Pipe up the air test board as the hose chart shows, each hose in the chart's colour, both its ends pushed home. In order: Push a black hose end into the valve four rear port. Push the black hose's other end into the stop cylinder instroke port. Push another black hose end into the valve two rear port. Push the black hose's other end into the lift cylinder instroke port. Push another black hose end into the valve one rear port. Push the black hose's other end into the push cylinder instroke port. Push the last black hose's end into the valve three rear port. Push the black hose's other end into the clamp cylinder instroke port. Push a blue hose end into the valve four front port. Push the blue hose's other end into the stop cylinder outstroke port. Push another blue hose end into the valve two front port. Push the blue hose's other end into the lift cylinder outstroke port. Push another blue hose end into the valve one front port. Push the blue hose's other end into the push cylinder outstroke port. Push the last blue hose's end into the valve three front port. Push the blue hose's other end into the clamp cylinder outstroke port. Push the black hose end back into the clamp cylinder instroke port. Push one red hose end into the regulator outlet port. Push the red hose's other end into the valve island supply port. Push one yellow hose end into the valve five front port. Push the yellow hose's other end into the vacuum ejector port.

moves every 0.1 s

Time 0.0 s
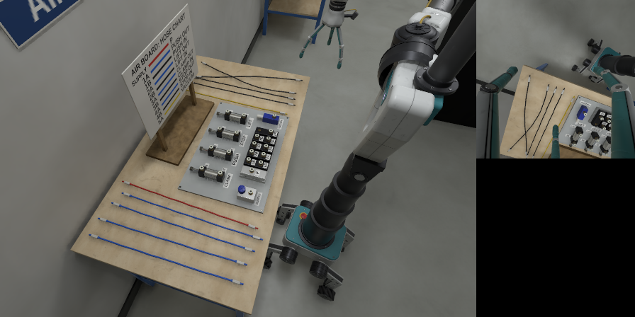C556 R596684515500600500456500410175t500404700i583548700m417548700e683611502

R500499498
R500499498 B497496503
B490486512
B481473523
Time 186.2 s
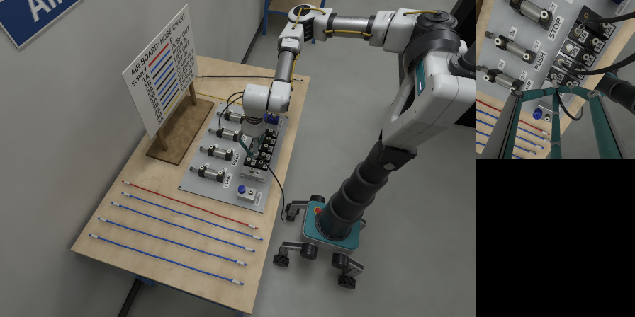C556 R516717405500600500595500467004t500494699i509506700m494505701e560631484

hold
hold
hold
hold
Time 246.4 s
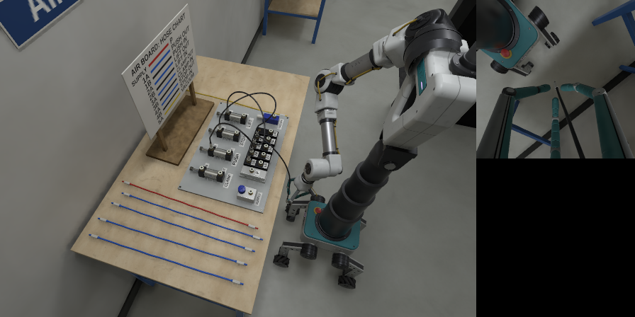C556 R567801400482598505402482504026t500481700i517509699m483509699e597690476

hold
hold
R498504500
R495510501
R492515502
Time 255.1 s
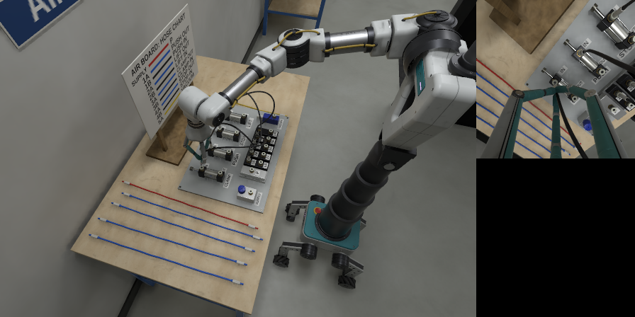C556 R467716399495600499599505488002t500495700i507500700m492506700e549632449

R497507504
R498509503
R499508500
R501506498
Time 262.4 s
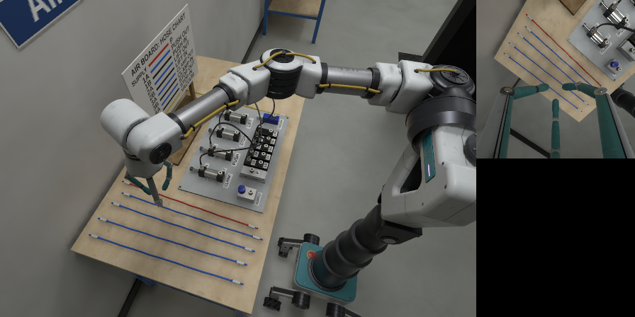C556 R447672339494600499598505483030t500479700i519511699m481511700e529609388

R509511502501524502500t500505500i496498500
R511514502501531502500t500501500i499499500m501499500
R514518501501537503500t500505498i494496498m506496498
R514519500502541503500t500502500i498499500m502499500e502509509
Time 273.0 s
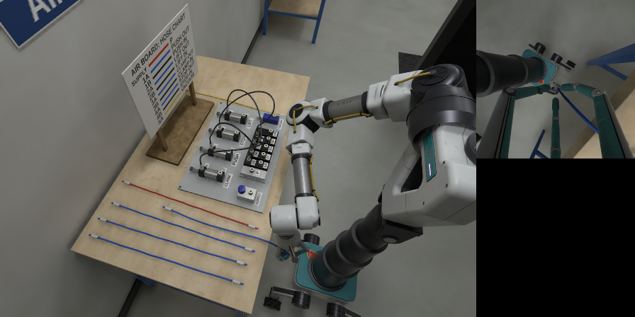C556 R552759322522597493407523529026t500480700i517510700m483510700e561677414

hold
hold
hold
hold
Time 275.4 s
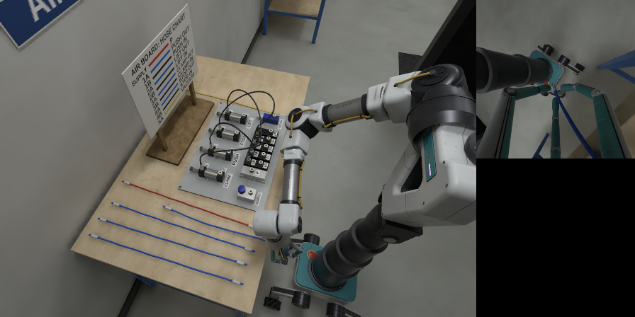C556 R551766322536593493411537526023t500482700i515509700m484509700e560678410

R498506500500499496500t500505499i494497498m506496498
Rt500501500i499500500m501499500
Rt500503499i496498499m504498499
Rt500500501i501500501m499501501
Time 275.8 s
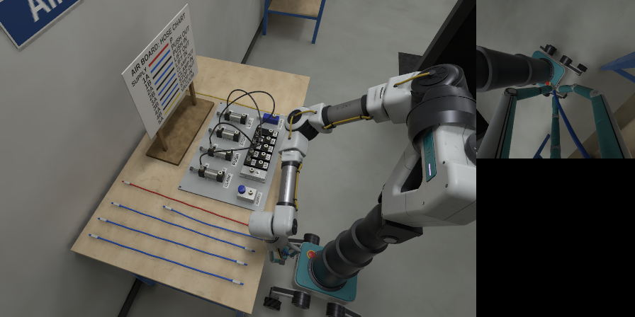C556 R550767323539592493411539525014t500486698i511506698m489506699e559678408

Rt500503499i497498499m504498499
Rt500500501i500500501m500500501
Rt500504501i497498501m503498501
Rt500503501m503499501
Rt500505500i496498500m504498500
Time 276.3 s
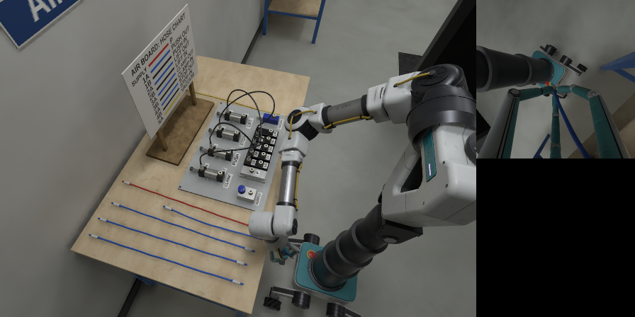C556 R550767323539592493411539525010t500488700i509505700m490506700e559678408

Rt500506500i495497500m505497500
Rt500502500i495497500m505497500
Rt500504498i495497498m505497498
Rt500508497i492495496m508495496
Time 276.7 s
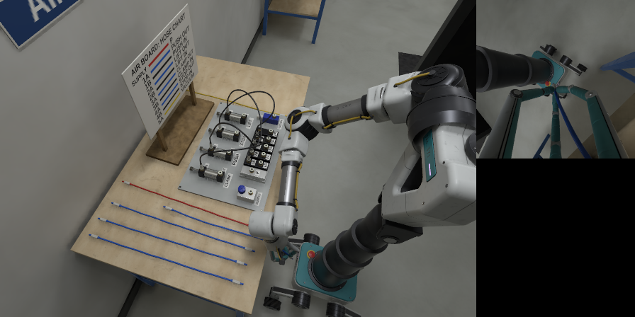C556 R550767323539592493411539525004t500491700i507504701m493504701e559678408

hold
Ri492496497
hold
hold
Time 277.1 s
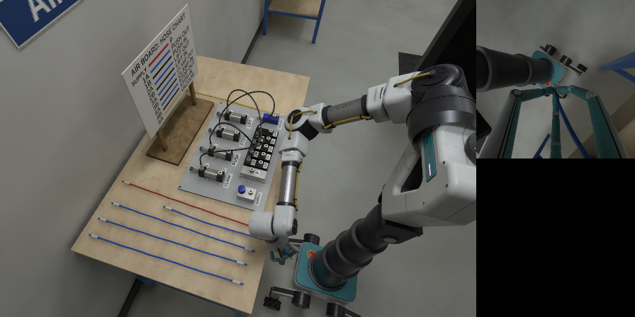C556 R550767323539592493411539525004t500492700i507504700m493505700e559678408

R499487499500498504500
R497472500500496508500i491495497m509494497e494487512
R495452501500494514500e489478517
R494439501501492517500
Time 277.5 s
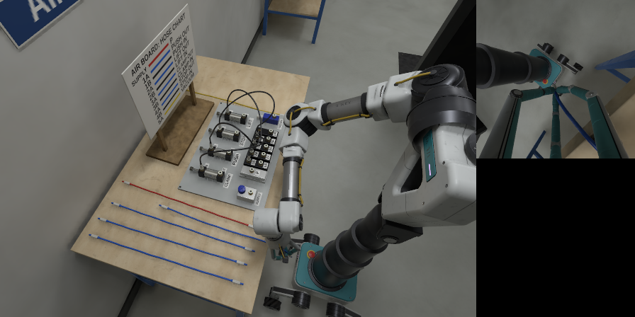C556 R549760323532595494408532521004t500492700i507504700m493505701e558674411

R493428502500488519500
R491422502500483518500t500508498
R489419502500478514500i490494496m510493496
R488418502500474510500t500509497i489493495m511493495e472451504
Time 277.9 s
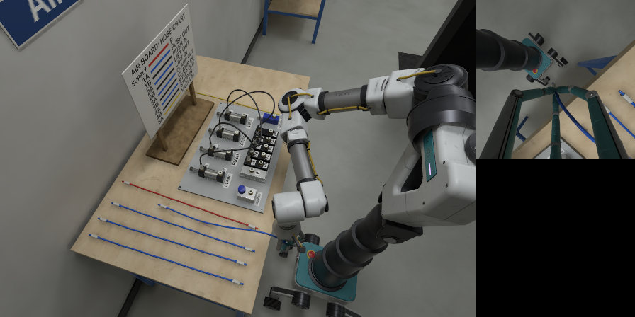C556 R544735324511599497401511504004t500493700i507504701m492505701e551663416

R488418502500471506500m512492495e472446502
R488417502500469505500e474443501
R488417502500467504500e476436501
R489418502500466504500e478423502
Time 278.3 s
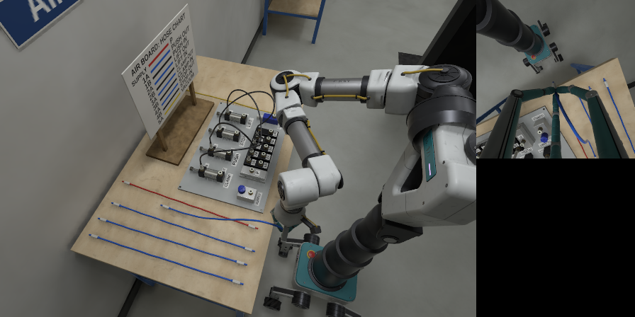C556 R540710325504600499404504474004t500493700i507504700m492505701e542644416

R490418502500464503500t500508497i490494496m511493495
R491419502500462502500t500507498i491495497m509494496e490423503
R493419501500458501500t500507497i490494496m510493495
R494419500501455500500m510493496e500430501
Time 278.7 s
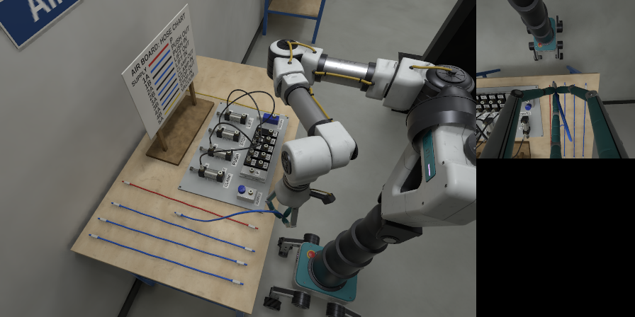C556 R535679327500600500428500431004t500493700i507504700m492505701e537618417

R495420500501453500500t500508497m511493495e504430499
R495420500501452500500i489494495m512492495e510425501
R496424502500452499500t500509497i489493495e514435502
R497425505500451499500e518440505
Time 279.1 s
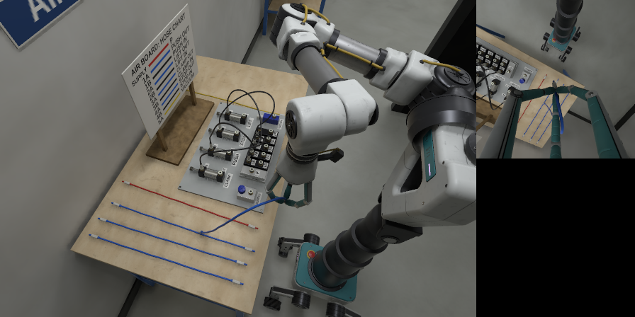C556 R533652327500600500476500403004t500493699i507504700m492505701e540594417

R500437515500451499500e524448514
R503451527500451500500e527462524
R508468543500451500500e533478540
R512483556500452500500e538491551
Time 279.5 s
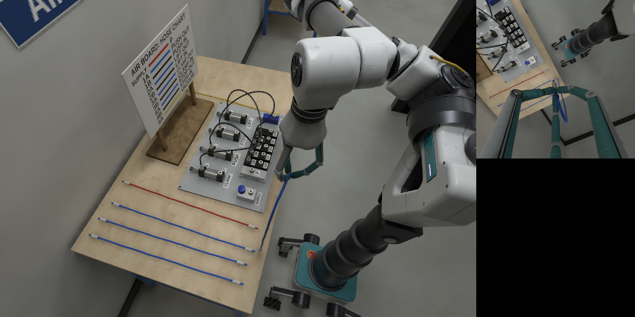C556 R534634336500600500533500405004t500493699i507504700m492505701e548579424

R514495566500453500500e543504558
R515502570501455499500e548510561
R514510570501461498500e550516558
R514517569500468497500e550527555
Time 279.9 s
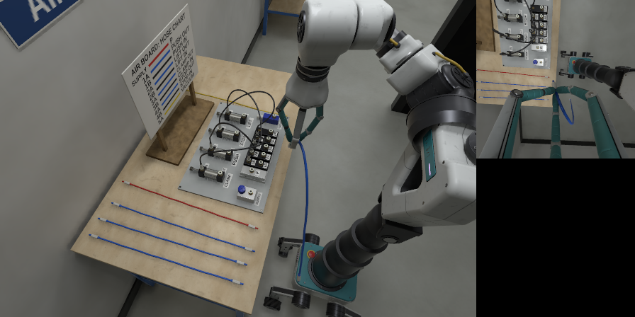C556 R538634360500600500576499435004t500493699i507504700m492505701e564581444

R512526568499477494500e549538552
R511533568499484493500e553537547
R510537569499490492500e559533543
R511539568498492493500e563534539
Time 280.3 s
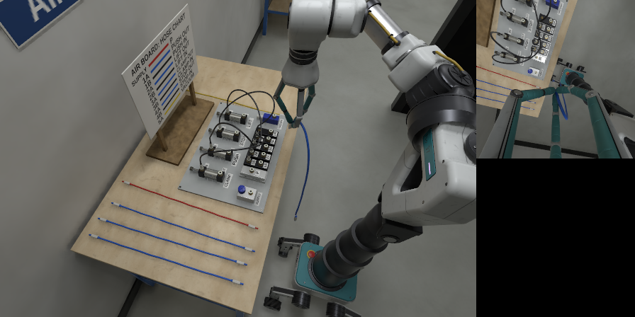C556 R542644384508600498588492454004t500493699i506504700m492505701e582593461

R512540568497493495500e566536534
R512541568497493498500e569537529
R512541568498494501500e572533523
R512541565499494504500
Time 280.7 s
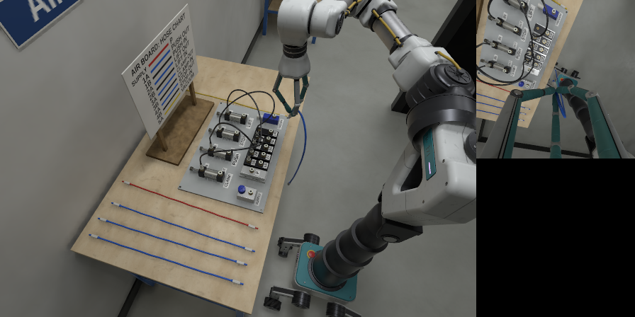C556 R546657404512599495591487461004t500493699i506504700m492505701e604605471

R510544559501495505500
R506548551502495506500
R500554539504497506500
R495558528504498506500
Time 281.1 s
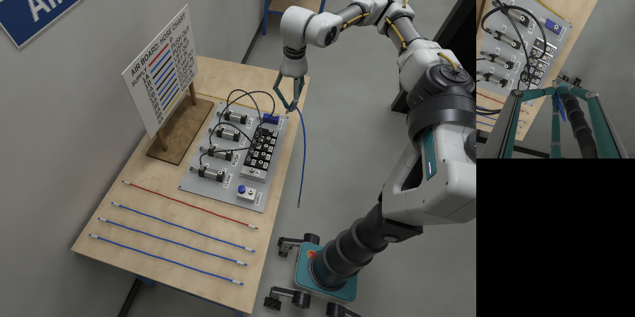C556 R548675426506600496594492466003t500493699i506504700m492505701e622613474

R493555518504499506500
R492547512504499505500
R494533507
R496520503
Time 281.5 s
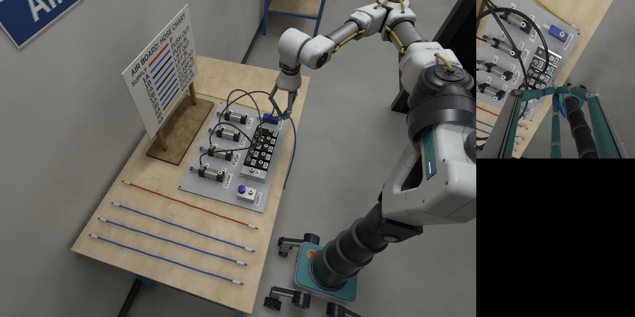C556 R545692433502600500595498467003t500493699i506504700m492505701e626618474

R498509500t500508498i491494496m511493495
Rt500507498i492495497m510494496
hold
Rt500506498
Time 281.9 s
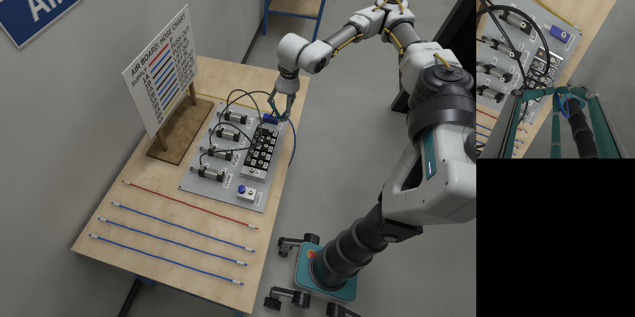C556 R545695433501600500595499468004t500493700i506504700m492506701e626619474

hold
hold
hold
hold
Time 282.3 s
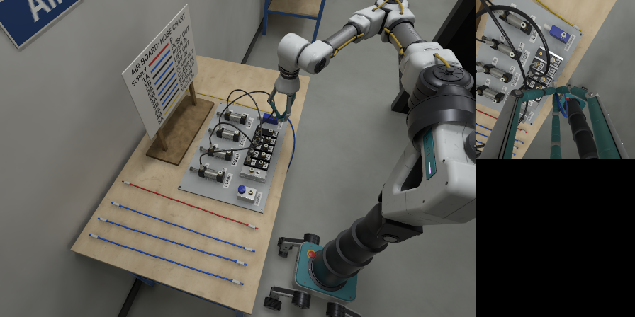C556 R545695433501600500595500467004t500493700i506504700m492506701e626619474

R501498498
hold
hold
hold
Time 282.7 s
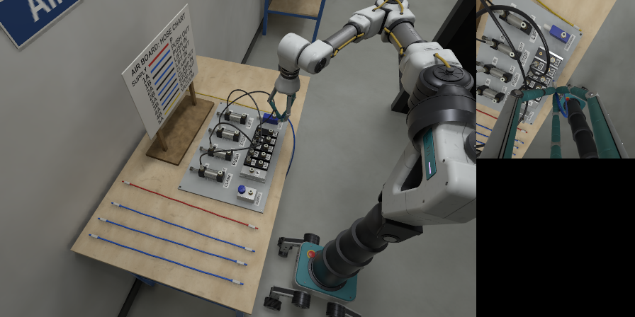C556 R545695433501600500595500467004t500493700i506504700m492506701e626619474

R496510499
R492522500
R487537501
R485544502500500501500
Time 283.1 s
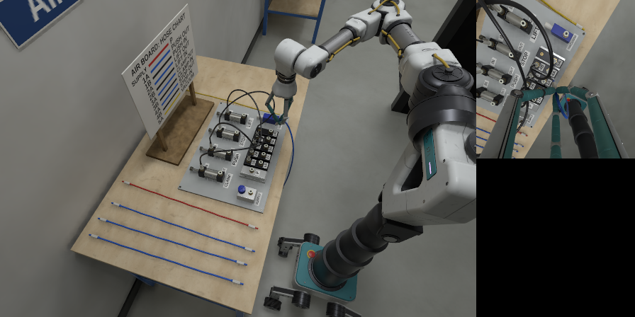C556 R542701433501600500595499467004t500493700i506504700m492506701e623621473

R486543501
R490536501
R494525500t500507498i491494496m511493495
R497514499t500506498i492495497m510493496
